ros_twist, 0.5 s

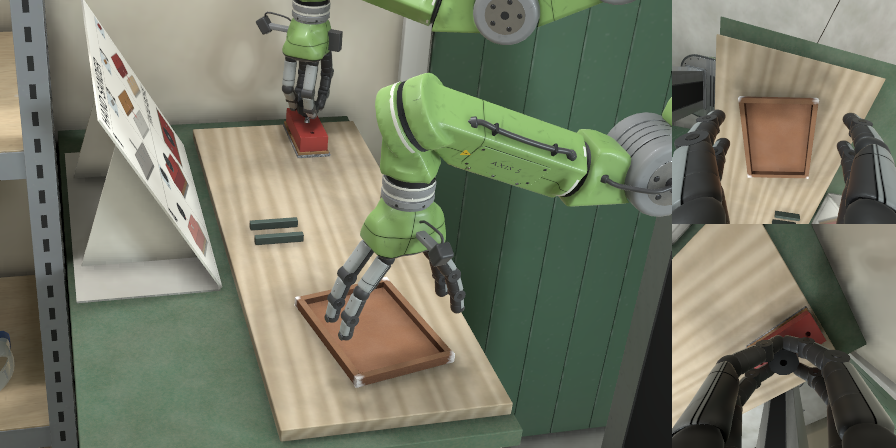R 453 -408 85, 0 0 -100, -54 -84 0, 0, tips 19 -6 145, 18 5 145, -18 18 147, -18 -19 147. L 478 196 104, 0 0 -100, 98 20 0, 126, tips 18 74 147, 18 -74 147, -18 -74 147, -18 74 147. Base. Camera 849 1221 870, -23 -82 -52, -97 24 6

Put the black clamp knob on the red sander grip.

right_twist: {linear: {x: -0.002, y: 0.004, z: -0.001}, angular: {x: 0.00, y: 0.00, z: -0.03}}
right_gripper: {position: 0.000}
right_thumb: {thumb_x: 0.000, thumb_y: 0.000, thumb_z: 0.000}
right_index: {index_x: 0.000, index_y: 0.000, index_z: 0.000}
right_middle: {middle_x: 0.000, middle_y: 0.000, middle_z: 0.000}
right_ring: {ring_x: 0.000, ring_y: 0.000, ring_z: 0.000}
left_twist: {linear: {x: 0.000, y: 0.000, z: 0.000}, angular: {x: 0.00, y: 0.00, z: 0.00}}
left_gripper: {position: 0.126}
left_thumb: {thumb_x: 0.000, thumb_y: 0.000, thumb_z: 0.000}
left_index: {index_x: 0.000, index_y: 0.000, index_z: 0.000}
left_middle: {middle_x: 0.000, middle_y: 0.000, middle_z: 0.000}
left_ring: {ring_x: 0.000, ring_y: 0.000, ring_z: 0.000}
cmd_vel: {linear: {x: 0.000, y: 0.000}, angular: {z: 0.000}}
